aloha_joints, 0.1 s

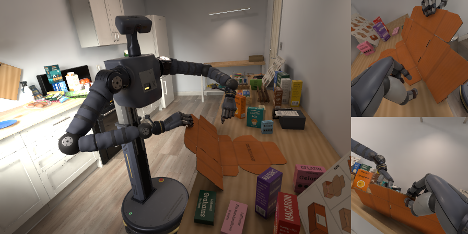R joints -6 54 -31 132 21 1 34, 400 -76 1004, 40 73 -56, 55 30 78, 0, tips 16 46 121, 20 59 125, 4 60 122, -12 58 122, -27 59 110. L joints 68 53 -82 95 113 -51 -38, 499 151 940, -19 -19 -96, -38 92 -10, 13, tips 15 -27 124, 15 -67 126, 6 -43 74, -10 -40 66, -21 -39 59. Torso joints 743. Base. Camera 842 -834 1401, -52 77 -38, 85 52 -10
[1.188, 0.929, -1.438, 1.656, 1.980, -0.892, -0.664, 0.14, 0.015, -0.027, 0.124, 0.015, -0.067, 0.126, 0.006, -0.043, 0.074, -0.010, -0.040, 0.066, -0.021, -0.039, 0.059, -0.112, 0.940, -0.532, 2.295, 0.374, 0.009, 0.598, 0.00, 0.016, 0.046, 0.121, 0.020, 0.059, 0.125, 0.004, 0.060, 0.122, -0.012, 0.058, 0.122, -0.027, 0.059, 0.110, 0.743, 0.000, 0.000, 0.000]

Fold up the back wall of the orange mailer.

[1.189, 0.933, -1.438, 1.661, 1.980, -0.890, -0.662, 0.14, 0.015, -0.026, 0.124, 0.015, -0.066, 0.125, 0.006, -0.043, 0.074, -0.010, -0.040, 0.065, -0.021, -0.039, 0.059, -0.222, 0.866, -0.497, 2.293, 0.311, 0.054, 0.532, 0.00, 0.019, 0.064, 0.111, 0.020, 0.040, 0.118, 0.004, 0.059, 0.122, -0.012, 0.057, 0.122, -0.027, 0.059, 0.110, 0.743, 0.000, 0.000, 0.000]
